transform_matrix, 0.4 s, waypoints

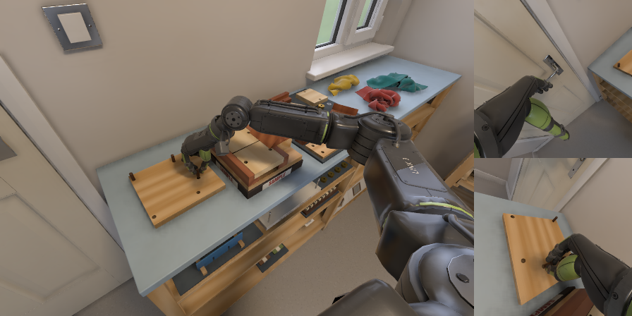R 536 -130 59, 4 5 -100, 56 83 6, 4, tips 15 37 124, 24 55 126, 6 56 125, -10 40 64, -21 39 58. L 480 328 318, 0 0 -100, -100 0 0, 96, tips 15 12 123, 21 -106 124, 4 -106 125, -13 -107 122, -28 -104 102. Base. Camera 96 -36 513, 65 -33 -69, -45 -89 0
right matrix: -0.828 0.559 0.039 0.536 0.561 0.827 0.047 -0.130 -0.006 0.061 -0.998 0.059; gripper: 0.004; thumb: 0.015 0.037 0.124; index: 0.024 0.055 0.126; middle: 0.006 0.056 0.125; ring: -0.010 0.040 0.064; little: -0.021 0.039 0.058
left matrix: 0.000 -1.000 -0.001 0.480 -1.000 0.000 0.001 0.328 -0.001 0.001 -1.000 0.318; gripper: 0.096; thumb: 0.015 0.012 0.123; index: 0.021 -0.106 0.124; middle: 0.004 -0.106 0.125; ring: -0.013 -0.107 0.122; little: -0.028 -0.104 0.102
base: 0.000 0.000 0.000

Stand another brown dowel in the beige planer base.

right matrix: -0.828 0.559 0.041 0.535 0.561 0.826 0.053 -0.129 -0.004 0.067 -0.998 0.049; gripper: 0.001; thumb: 0.015 0.038 0.124; index: 0.024 0.054 0.125; middle: 0.006 0.055 0.125; ring: -0.010 0.040 0.065; little: -0.021 0.039 0.057
left matrix: 0.000 -1.000 0.000 0.480 -1.000 0.000 0.001 0.328 -0.001 0.000 -1.000 0.318
